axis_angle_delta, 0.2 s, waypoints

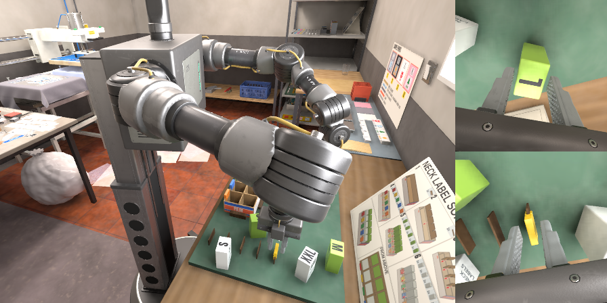R 401 -276 60, 0 0 -100, 97 -23 0, 24. L 575 -22 95, 1 0 -100, 69 72 0, 42. Base. Camera 315 -747 648, -9 85 -51, 99 10 -1

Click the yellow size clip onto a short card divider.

right position: 0.0 0.0 -0.8; rotation: 0.03 -0.04 1.00 0.4
left position: 0.0 0.0 -1.0; rotation: 0.27 0.68 0.68 0.6
